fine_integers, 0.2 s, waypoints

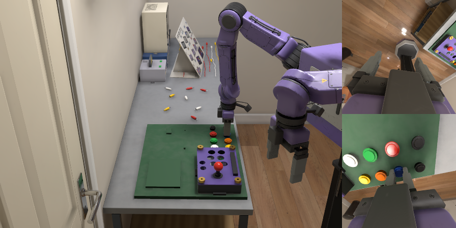R 240 -460 39, 0 0 -100, -41 -91 0, 23. L 439 242 392, 0 0 -100, 0 -100 0, 94. Base. Camera 939 897 982, -27 -83 -49, -95 32 -2
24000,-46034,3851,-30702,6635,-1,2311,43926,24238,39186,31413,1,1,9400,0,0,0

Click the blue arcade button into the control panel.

24009,-46039,4240,-30688,6628,5,21,43943,24213,39192,31417,1,3,9400,-20,1,1
